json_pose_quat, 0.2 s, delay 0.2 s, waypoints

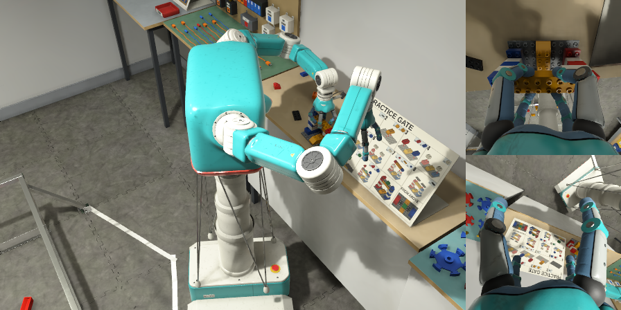R 382 -294 408, -1 0 -100, -15 99 0, 126, tips 0 -73 123, 72 0 123, 0 72 123, -72 0 123. L 387 187 100, -1 0 -100, 92 -39 -1, 42, tips 0 28 122, 27 0 122, 0 -27 122, -27 0 122. Base. Camera 25 -1388 1375, -1 74 -67, 100 -4 -5
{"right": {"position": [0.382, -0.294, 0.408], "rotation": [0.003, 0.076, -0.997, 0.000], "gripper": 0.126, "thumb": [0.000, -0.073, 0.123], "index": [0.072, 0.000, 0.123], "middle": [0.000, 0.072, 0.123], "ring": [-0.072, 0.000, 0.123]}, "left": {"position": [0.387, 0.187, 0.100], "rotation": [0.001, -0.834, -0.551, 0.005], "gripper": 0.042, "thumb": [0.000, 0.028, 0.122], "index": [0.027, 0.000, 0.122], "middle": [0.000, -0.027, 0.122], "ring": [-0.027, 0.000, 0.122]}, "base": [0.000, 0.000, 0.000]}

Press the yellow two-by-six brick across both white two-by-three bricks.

{"right": {"position": [0.384, -0.293, 0.408], "rotation": [0.002, 0.078, -0.997, 0.000]}, "left": {"position": [0.386, 0.187, 0.099], "rotation": [0.009, -0.834, -0.552, 0.005], "gripper": 0.048, "thumb": [0.000, 0.032, 0.122], "index": [0.031, 0.000, 0.123], "middle": [0.000, -0.031, 0.122], "ring": [-0.031, 0.000, 0.122]}, "base": [0.001, 0.000, 0.000]}
